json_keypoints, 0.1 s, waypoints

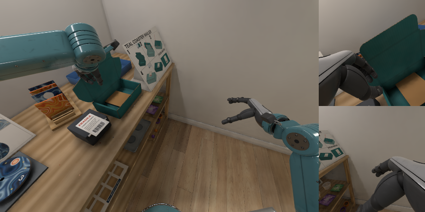R 446 -335 126, 53 50 -69, 78 -61 15, 96, tips 15 -12 123, 21 106 124, 4 106 125. L 608 187 210, 27 -5 -96, -52 -85 -10, 21, tips 15 -28 125, 21 -64 126, 4 -64 126. Base. Camera 180 -11 484, 68 -10 -73, -14 -99 0
{"right": {"points": [382.6, -395.0, 208.3, 400.8, -299.6, 116.9, 491.0, -370.4, 134.8], "thumb": [15.0, -12.0, 123.1], "index": [21.2, 105.6, 124.3], "middle": [4.0, 106.3, 125.3]}, "left": {"points": [575.8, 192.8, 325.4, 597.6, 169.8, 207.9, 618.7, 204.6, 212.1], "thumb": [15.4, -28.3, 124.8], "index": [21.3, -64.3, 125.7], "middle": [4.2, -64.2, 125.7]}, "base": [0.0, 0.0, 0.000]}

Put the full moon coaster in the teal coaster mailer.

{"right": {"points": [382.4, -395.2, 208.5, 400.7, -300.0, 117.0, 490.8, -370.9, 135.0]}, "left": {"points": [547.9, 287.4, 363.9, 569.6, 253.9, 249.4, 589.3, 282.3, 250.0], "thumb": [15.5, -33.0, 123.9], "index": [21.4, -60.3, 124.5], "middle": [4.2, -62.3, 125.5]}, "base": [0.0, -0.1, 0.000]}
